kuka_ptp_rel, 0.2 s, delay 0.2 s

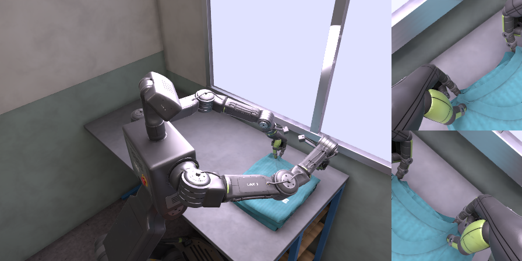R joints 72 19 -57 39 73 -73 -9, 645 -180 58, -33 6 -94, 86 43 -27, 7, tips 15 30 125, 15 62 126, 6 44 74, -10 40 66, -22 40 59. L joints 86 8 -101 60 78 -59 68, 603 -22 62, -25 -22 -94, -96 -7 27, 8, tips 15 -31 124, 15 -63 125, 7 -44 74, -10 -40 66, -21 -39 60. Torso joints 379. Base. Camera -224 -801 1061, 36 72 -60, 87 -50 -7

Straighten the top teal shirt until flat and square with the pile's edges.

R: PTP_REL {A1 0.06, A2 -0.03, A3 0.01, A4 0.02, A5 -0.03, A6 -0.06, A7 0.06}
R: GRIP(0.0)
R: SET_middle({middle_x -0.2, middle_y 0.0, middle_z -2.9})
R: SET_ring({ring_x 0.0, ring_y -0.1, ring_z -1.9})
R: SET_little({little_x -0.5, little_y 0.2, little_z -3.1})
L: GRIP(0.0)
L: SET_thumb({thumb_x 0.0, thumb_y -3.1, thumb_z -1.0})
L: SET_index({index_x 0.3, index_y 4.0, index_z -1.2})
L: SET_middle({middle_x 0.0, middle_y 0.0, middle_z -1.6})
L: SET_ring({ring_x 0.0, ring_y 0.0, ring_z -2.0})
L: SET_little({little_x 0.5, little_y 0.1, little_z -2.8})
